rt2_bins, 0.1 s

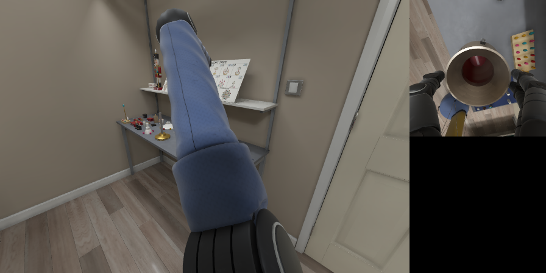R 462 -1038 1016, 0 0 -100, -73 -69 0, 144, tips 0 -84 177, 15 82 178, -15 82 178. Base. Head -72 22. Camera 82 -97 1285, 28 -88 -39, -95 -31 0

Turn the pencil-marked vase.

0 128 128 128 128 128 128 34 128 135 128 128 122 128 128 122 128 128 128 128 128 128
